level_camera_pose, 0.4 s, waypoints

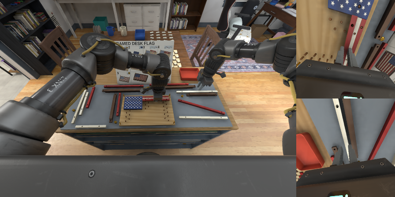R 356 571 477, 0 100 0, 1 0 -100, 17. L 52 576 384, -1 99 11, -2 -11 99, 12. Base. Head 0 56. Camera 640, 0 83 56, 100 0 0
R589643369500600500501500400017 L513644346499599511498489599012 B500500500 E500500

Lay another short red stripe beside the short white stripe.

L513646347499600501498499600000
